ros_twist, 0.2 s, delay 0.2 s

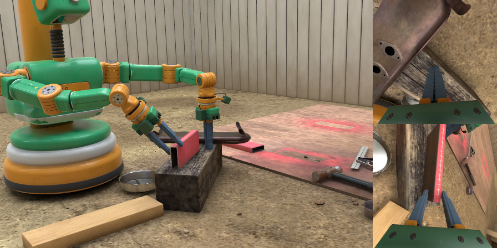R 473 167 187, 22 63 -75, 67 46 58, 35. L 384 375 131, -1 1 -100, 100 0 -1, 1. Camera 1535 -559 537, -79 58 -21, 60 80 -5

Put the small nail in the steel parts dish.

right_twist: {linear: {x: 0.001, y: 0.001, z: 0.002}, angular: {x: 0.00, y: 0.00, z: 0.00}}
right_gripper: {position: 0.032}
left_twist: {linear: {x: 0.001, y: 0.002, z: 0.061}, angular: {x: 0.00, y: 0.00, z: 0.00}}
left_gripper: {position: 0.003}
